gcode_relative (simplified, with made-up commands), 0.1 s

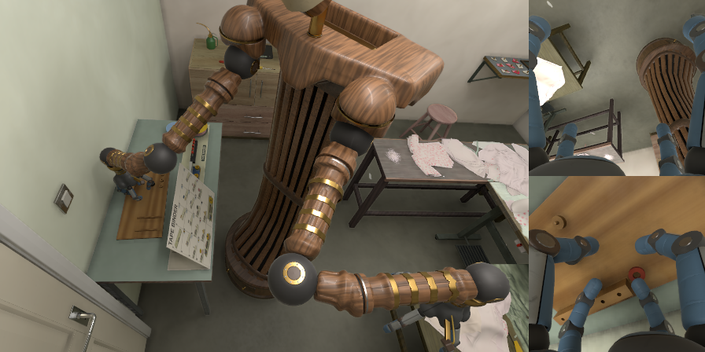R 518 -519 51, -17 9 -98, 87 -46 -20, 70, tips 0 -44 179, 45 0 179, 0 45 179, -45 0 179. L 219 691 474, 0 0 -100, 94 -34 0, 195, tips 0 110 179, 110 0 179, 0 -110 179, -110 0 179. Base. Camera 734 451 1339, -48 -38 -79, -71 70 10

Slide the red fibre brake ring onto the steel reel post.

T1 G91 G1 X-0.3 Y0.3 Z-3.4 A0.0 B0.0 C0.0 S69.7
